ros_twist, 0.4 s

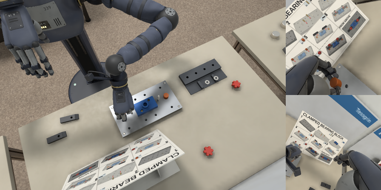R 438 53 403, 0 0 -100, 100 0 0, 96, tips 15 -12 123, 21 106 124, 4 106 125, -13 107 122, -28 104 102. L 548 202 92, -1 0 -100, -99 15 1, 17, tips 15 -31 124, 23 -63 125, 6 -63 125, -10 -43 56, -22 -42 51. Base. Camera 826 253 825, -41 6 -91, 26 96 -5

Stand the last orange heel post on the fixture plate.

right_twist: {linear: {x: 0.000, y: 0.000, z: 0.000}, angular: {x: 0.00, y: 0.00, z: 0.00}}
right_gripper: {position: 0.096}
right_thumb: {thumb_x: 0.000, thumb_y: 0.000, thumb_z: 0.000}
right_index: {index_x: 0.000, index_y: 0.000, index_z: 0.000}
right_middle: {middle_x: 0.000, middle_y: 0.000, middle_z: 0.000}
right_ring: {ring_x: 0.000, ring_y: 0.000, ring_z: 0.000}
right_little: {little_x: 0.000, little_y: 0.000, little_z: 0.000}
left_twist: {linear: {x: 0.003, y: -0.009, z: -0.072}, angular: {x: 0.00, y: 0.00, z: 0.00}}
left_gripper: {position: 0.002}
left_thumb: {thumb_x: 0.000, thumb_y: 0.000, thumb_z: 0.000}
left_index: {index_x: 0.000, index_y: 0.000, index_z: 0.000}
left_middle: {middle_x: 0.000, middle_y: 0.000, middle_z: 0.000}
left_ring: {ring_x: 0.000, ring_y: 0.000, ring_z: 0.000}
left_little: {little_x: 0.000, little_y: 0.000, little_z: 0.000}
cmd_vel: {linear: {x: 0.000, y: 0.000}, angular: {z: 0.000}}
